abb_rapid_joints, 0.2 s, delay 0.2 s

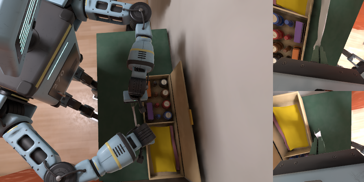R joints 108 26 -104 80 -90 88 -64, 537 -186 163, -2 -19 -98, -89 -45 11, 2. L joints 102 17 -96 95 91 -72 14, 444 -11 158, -2 -20 -98, -89 -44 11, 2. Torso joints 491. Base. Camera 517 -168 1039, -9 25 -96, 94 35 0
T_ROB_R: MoveAbsJ [107.8,25.9,-104.3,80.3,-89.7,87.7,-63.5], vmax, fine, tool0;
T_ROB_R: g_MoveTo 1.9;
T_ROB_L: MoveAbsJ [102.1,17.3,-96.4,94.7,91.3,-72.0,13.7], vmax, fine, tool0;
T_ROB_L: g_MoveTo 1.9;
Set_torso [491.1];
Set_base [0.0,0.0,0.0];

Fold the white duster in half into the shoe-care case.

T_ROB_R: MoveAbsJ [107.4,27.1,-105.1,72.5,-90.2,89.1,-71.4], vmax, fine, tool0;
T_ROB_R: g_MoveTo 0.0;
T_ROB_L: MoveAbsJ [99.8,9.8,-93.8,82.2,92.6,-70.9,7.7], vmax, fine, tool0;
T_ROB_L: g_MoveTo 0.0;
Set_base [-0.1,0.0,0.0];
